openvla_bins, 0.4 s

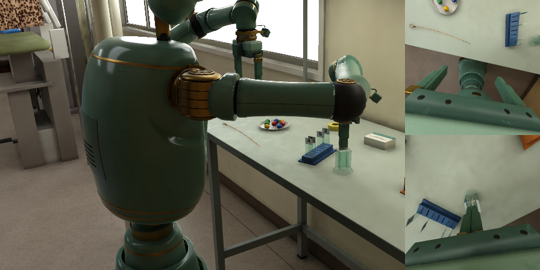R 408 22 1301, 7 94 33, 6 33 -94, 0. L 147 -184 1448, 7 94 33, 43 27 -86, 110. Camera 577, -7 -94 -33

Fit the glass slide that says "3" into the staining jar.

129 130 129 128 128 128 1 128 128 128 128 128 128 255
